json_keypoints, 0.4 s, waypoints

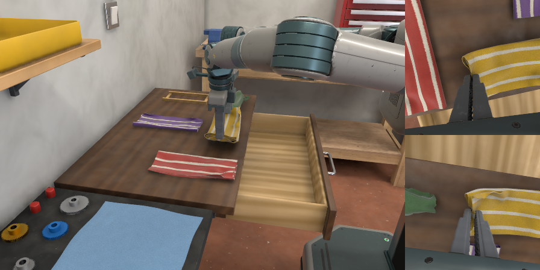R 638 -72 872, 0 14 -99, 0 99 14, 8. L 633 136 872, 0 -14 -99, 0 -99 14, 3. Base. Camera 492 1058 1333, 19 -88 -45, -98 -21 1
{"right": {"points": [637.1, -88.0, 990.9, 637.7, -85.4, 870.1, 637.6, -57.7, 874.0]}, "left": {"points": [633.7, 153.0, 990.7, 633.3, 124.7, 873.5, 633.4, 147.5, 870.3]}, "base": [0.0, 0.0, 0.000]}

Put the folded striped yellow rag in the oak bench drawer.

{"right": {"points": [487.2, -18.3, 982.2, 488.5, -17.9, 861.6, 488.6, 6.6, 864.2]}, "left": {"points": [488.0, 212.4, 982.4, 489.5, 191.5, 863.8, 489.6, 212.0, 862.0]}, "base": [0.2, -0.2, 0.000]}
